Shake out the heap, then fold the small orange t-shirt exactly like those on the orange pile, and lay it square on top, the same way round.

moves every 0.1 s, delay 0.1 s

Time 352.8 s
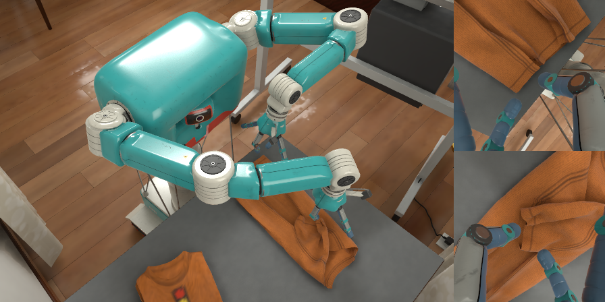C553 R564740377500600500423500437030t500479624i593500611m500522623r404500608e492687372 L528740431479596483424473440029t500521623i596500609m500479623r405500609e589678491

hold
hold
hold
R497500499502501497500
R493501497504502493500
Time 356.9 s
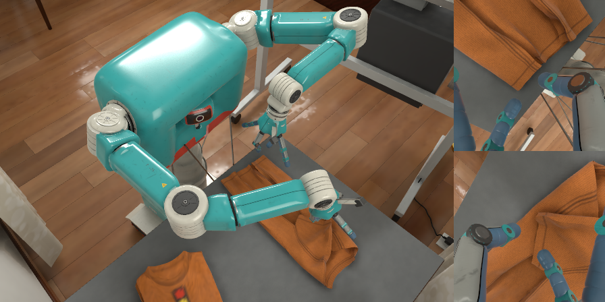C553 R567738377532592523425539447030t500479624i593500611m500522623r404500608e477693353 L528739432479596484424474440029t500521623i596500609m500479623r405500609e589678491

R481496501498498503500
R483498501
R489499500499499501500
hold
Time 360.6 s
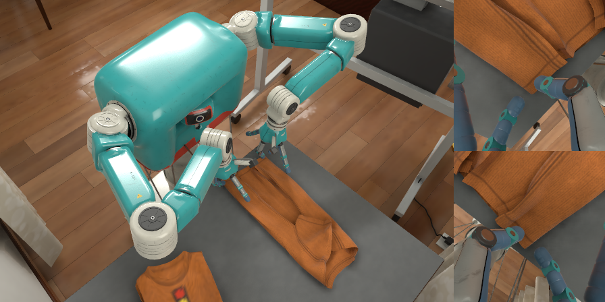C553 R501753412513599510423517439020t500483623i596500609m500516623r408500612e461690342 L532753435486598489423482439019t500516623i593500612m500483623r408500612e590683489

R498505501 L500505501
R497507501 L499507501
R497507501 L499508500
R498508501 L499509500
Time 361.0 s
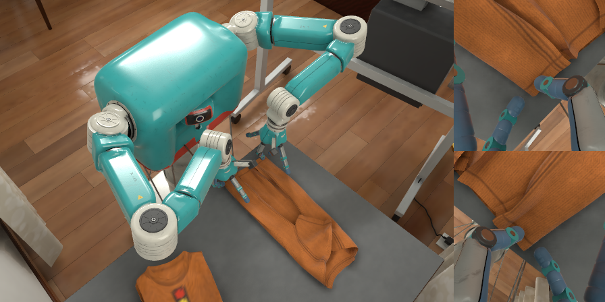C553 R500755412513599511422517439020t500483623i596500609m500516623r408500612e461692342 L532755435486598490423483439019t500516623i593500612m500483623r408500612e590684489

R499508501 L500508500
R499507500 L500507500
R500505500 L499506501
R500503501 L499503501
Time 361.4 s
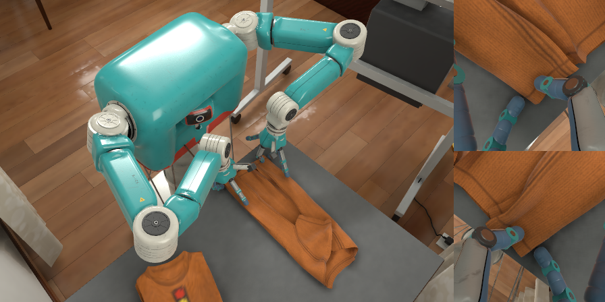C553 R500759412513599511423517439020t500483623i596500609m500516623r408500612e461694341 L532759435486598490423482439019t500516623i593500612m500483623r408500612e590687488

hold
hold
Rt500506500m500496501 Lt500495500m500504500r496500496
hold
Rt500506500 Lt500495500m500504500
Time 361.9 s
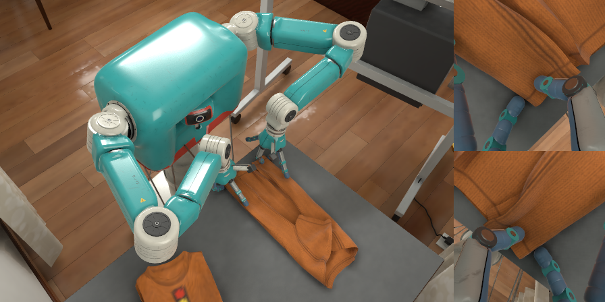C553 R500759412513599510423517439018t500485624i596500609m500516623r408500612e462695342 L532760435486598489423482439018t500515623i593500612m500484623r408500612e590688488

Rt500506500m500495500 Lt500495500m500504500
Rt500506500m500494500 Lt500495500m500504500
Rt500507499m500494499 Lt500495500m500505500
Rt500503499m500494500 Lt500495500m500505500
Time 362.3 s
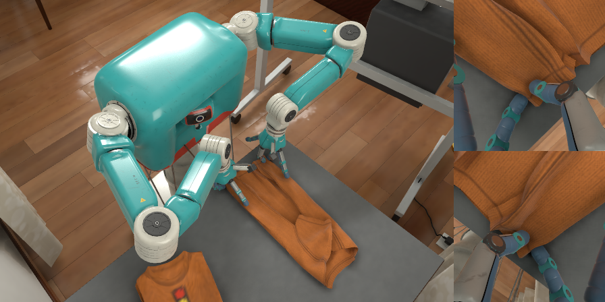C553 R500759412513599510423517439007t500491624i596500609m500512624r408500612e462695342 L532760435486598489423482439006t500509623i593500612m500489623r408500612e590688488

Rt500501499m500494500 Lt500495500m500505500
R498500499500500500500m500494500 Lt500495500m500506500
Rm500491501 Lt500494499m500507500
Rm500491500 Lt500495498m500508500
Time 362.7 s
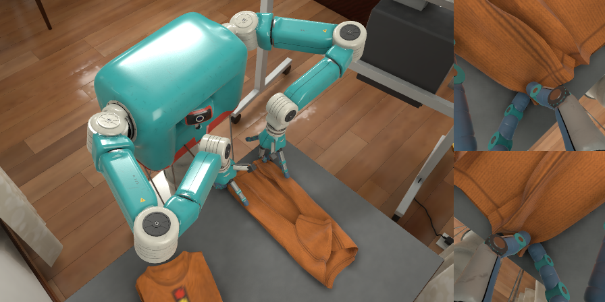C553 R500759412514598511423517439003t500492624i596500609m500507625r408500612e461695341 L532760435486598489423482439000t500505625i593500612m500491625r408500612e590688488

R500501501t500509496i499500501m500489493 Lt500489494i503500498m500514492r497500497
Rt500517491i495500504m500481485r499500499 Lt500482489i500500499m500523484r499500499
Rt500521487m500475478r502500501 Lt500477486i497500503m500527479r502500502
Ri495500504m500473479r504500503 Lt500479486i495500504r504500503
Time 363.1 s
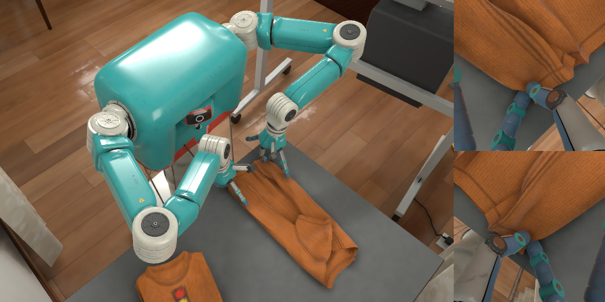C553 R500759412514598511423517439000t500492624i595500610m500505626r408500612e461695341 L532760435486598490423483439000t500505625i593500611m500493626r409500613e590687488

Ri495500504m500473480r504500503 Li495500504r504500503
R500501500i495500504 L500501501i495500504r504500502
Ri494500504r501500500 Li494500504r503500502
Rt500516490i494500504 Lr503500502
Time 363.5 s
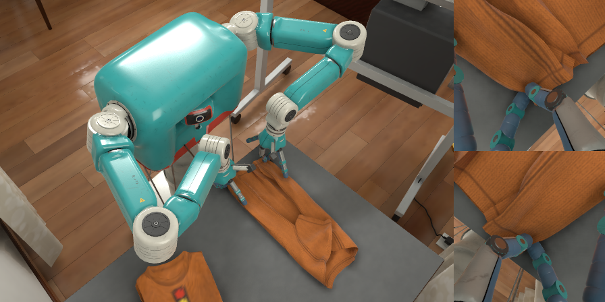C553 R500759412514599511423517439000t500495623i589500615m500505625r415500617e461695341 L532760435486598489423482439000t500503625i588500615m500493625r413500616e590688488

R500501500i494500504 Lt500480487r505500503
Ri495500503r498500499 Li497500502r504500502
Li497500502
L500502500r503500501
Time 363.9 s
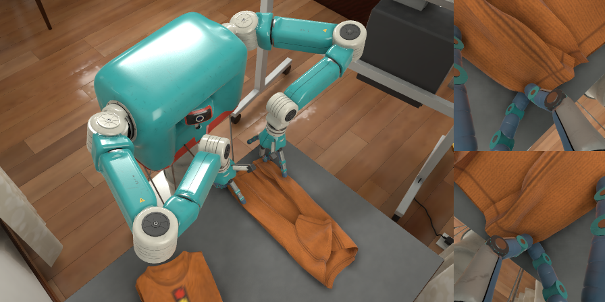C553 R500759412514598511423517439000t500495623i582500619m500505625r418500620e461695341 L532760435486598489423482439000t500502624i583500619m500492625r418500619e590688489

Ri498500501 L500502501i499500500r504500502
Li501500499r504500502
Ri498500501 Li500500499r504500502
Li498500501
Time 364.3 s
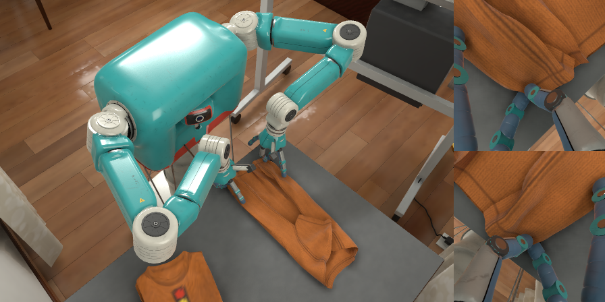C553 R500759412514598511423517439000t500495623i580500620m500505625r416500618e461695341 L532760435486598489423482439000t500502624i581500619m500492625r423500621e590688489

Li496500502
Li495500502
Ri498500501 Li497500501
Li498500501
hold
L499500501
R499498500 L499497501
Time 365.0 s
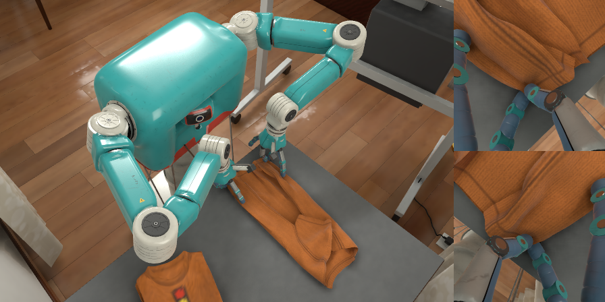C553 R500759412514598511423517439000t500495623i579500621m500505625r416500618e461695341 L532760435486598489423482439000t500502624i576500622m500492625r425500622e590688489

R499495500 L499495502i499500500
R499494501 L498494503
R498494503 L497495504
R497496504 L496496505
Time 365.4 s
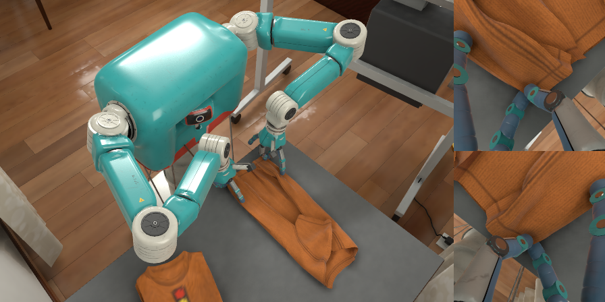C553 R499758412514598511423517439000t500495623i578500621m500506625r416500618e461694341 L531758436486598489423482439000t500502624i575500622m500492625r425500622e590687489

R496497505i499500500 L496497506
R495498506 L495498507
R494498506i499500500 L494499507
R494499506i498500501 L494499508
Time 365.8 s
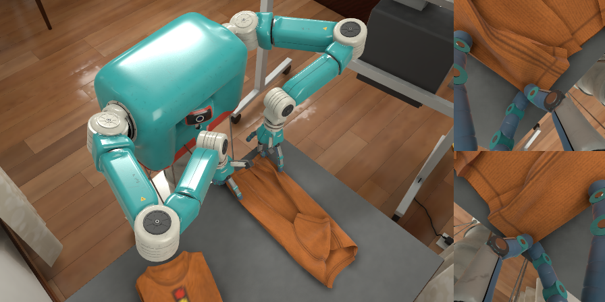C553 R498757414514598511423517439000t500495623i577500621m500506625r416500618e462694342 L530758438486598489423482439000t500502624i575500622m500492625r425500622e590686490

R495499506 L494499507
L497499504
hold
hold
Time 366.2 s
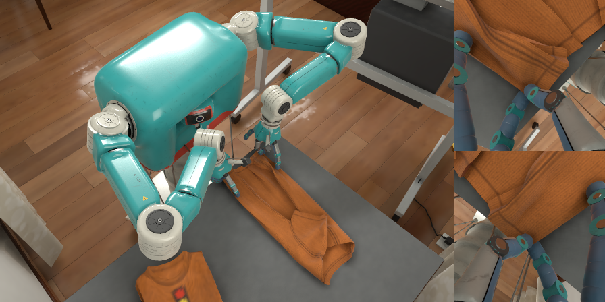C553 R496757416514598511423517439000t500495623i575500622m500506625r416500618e464694343 L528758441486598489423482439000t500502624i575500622m500492625r425500622e590686490

hold
Le499492498
Le495476496
Re500497500 Le490465492
L498498501e487462490
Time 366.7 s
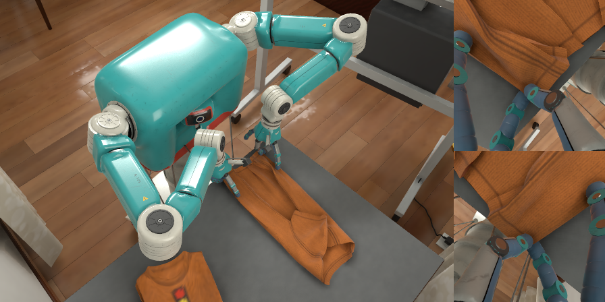C553 R496757416514598511423517439000t500495623i575500622m500506625r416500618e464694343 L528758441486598489423482439000t500502624i575500622m500492625r425500622e589682489

Le484461489
Le481463488
Le478463488
Le474464486
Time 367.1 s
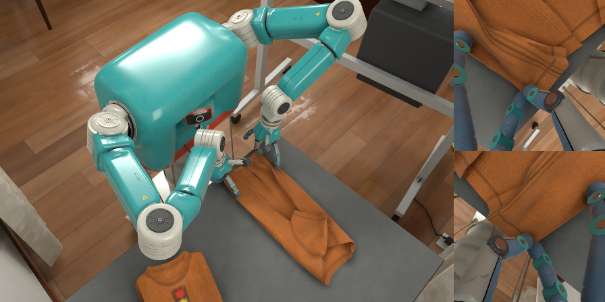C553 R497757416514598511423517439000t500495623i575500622m500506625r416500618e464693343 L528758441486598489423482439000t500501624i575500622m500493625r425500622e582665484

Le471466485
Le470469485
L499499501e467472484
Le466475484
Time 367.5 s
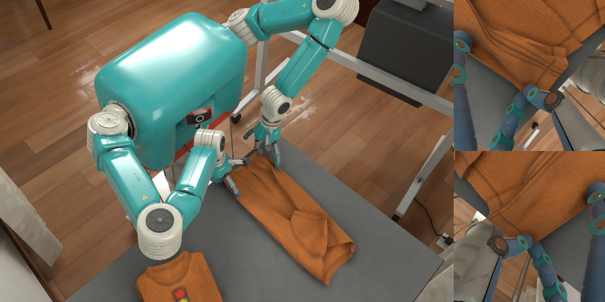C553 R496757416514598511423517439000t500495623i575500622m500506625r416500618e464693343 L528758441486598489423482439000t500501624i575500622m500493625r425500622e570650479

Le466479485
Le468483486
L500499500e472487488
Le477491490
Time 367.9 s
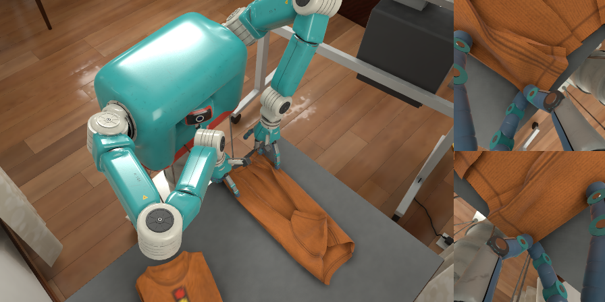C553 R496757416514598511423517439000t500495623i575500622m500506625r416500618e464693343 L528758441486598489423482439000t500501624i575500622m500493625r425500622e556640473

Le481494492
Le485496494
hold
Le491498496
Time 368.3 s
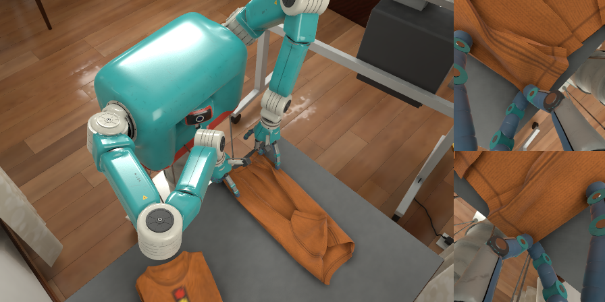C553 R496757416514598511423517439000t500495623i575500622m500506625r416500618e464693343 L528758441486598489423482439000t500501624i575500622m500493625r425500622e547637469

hold
Le491498496
hold
hold
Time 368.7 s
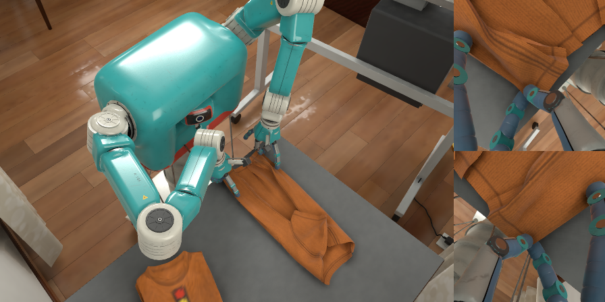C553 R496757416514598511423517439000t500495623i575500622m500506625r416500618e464693343 L528758441486598489423482439000t500501624i575500622m500493625r425500622e544636468

Le494499497
R499499501 L499499501500500499500
R498499503498500500500 L498499503500500498500
R497498504497500500500 L496499505500500497500
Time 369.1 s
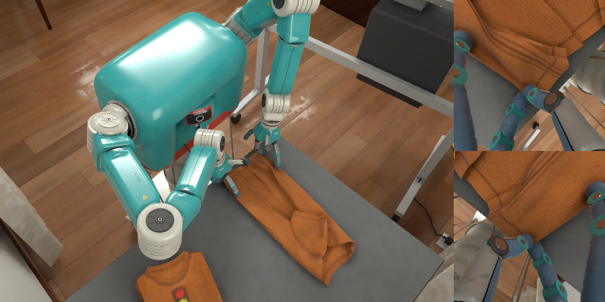C553 R496757416514599510423517439000t500495623i575500622m500505625r416500618e464693343 L528758441487599489423483439000t500501624i575500622m500493625r425500622e541635467

R496498505496500500500 L496498507500500496500
R495499505496500500500 L494498507500500495500
R495499506495500500500 L494499507499500495500
R495498505495501501500 L494499507499500495500
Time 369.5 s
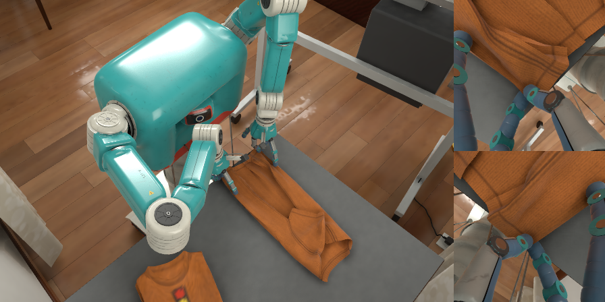C553 R495757418513599505423513438000t500495623i575500622m500505625r416500618e468693346 L526757443493599489422488439000t500501624i575500622m500493625r425500622e534633465

R495498505496501501500 L495499507500500496500
R495499505497500500500 L495499508500500497500
R496501506 L495500507
R495501506 L495501507
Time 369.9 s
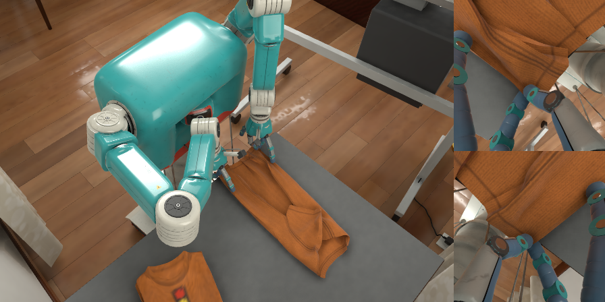C553 R493757420513599499422510438000t500495623i575500622m500505625r416500618e473691349 L525758446498599488421491439000t500501624i575500622m500493625r425500622e525632464

R495501505 L495502506
R496502504 L496502506
R496503504 L496502505
R497502504 L496502504
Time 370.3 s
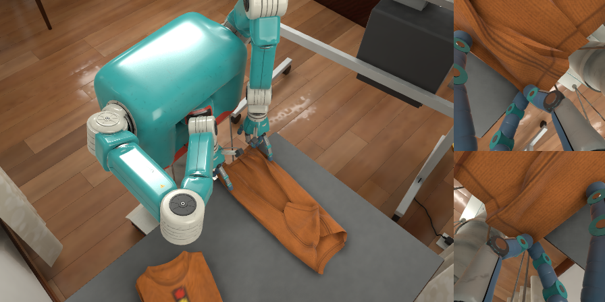C553 R491758422513599499422510438000t500495623i575500622m500505625r416500618e475693351 L523759449498599488421491439000t500501624i575500622m500493625r425500622e523633463

hold
R499499501 L499499502
hold
hold
